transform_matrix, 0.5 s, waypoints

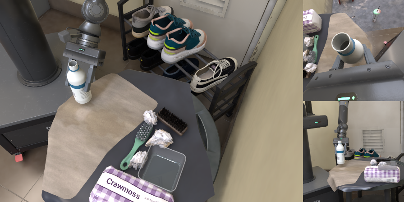R 370 175 562, 56 -46 -69, -61 -79 3, 52. Camera 892 230 1151, -55 19 -81, 32 95 1
matrix: 0.559 -0.612 0.559 0.370 -0.404 -0.791 -0.461 0.175 0.724 0.032 -0.689 0.562; gripper: 0.052

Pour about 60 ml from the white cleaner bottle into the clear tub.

matrix: 0.757 -0.468 0.456 0.438 -0.225 -0.842 -0.491 0.200 0.614 0.269 -0.742 0.606; gripper: 0.042
